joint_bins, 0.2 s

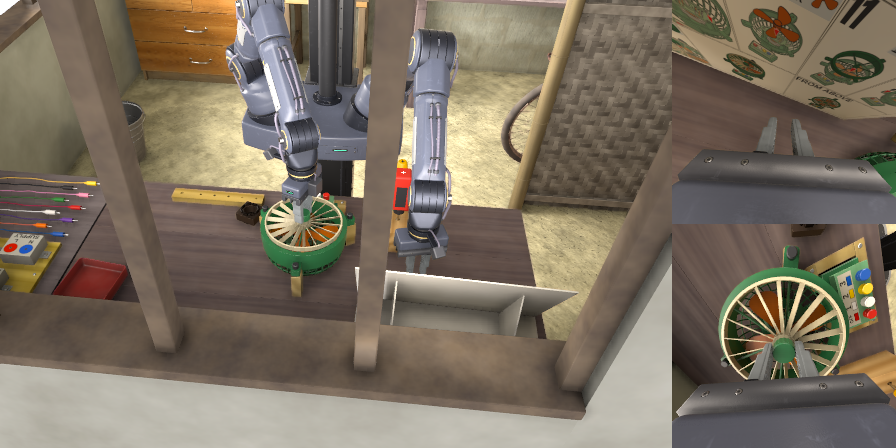R joints -38 53 -19 89 -4 49 139, 480 0 149, 0 0 -100, -94 35 0, 31. L joints 0 55 -16 72 -9 51 12, 583 279 92, 0 0 -100, 26 -97 0, 20. Torso joints 581. Base. Camera 1511 174 1085, -73 -7 -68, -10 99 1

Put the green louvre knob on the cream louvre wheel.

128 128 128 128 128 128 129 95 128 128 128 128 128 128 128 47 128 128 128 128
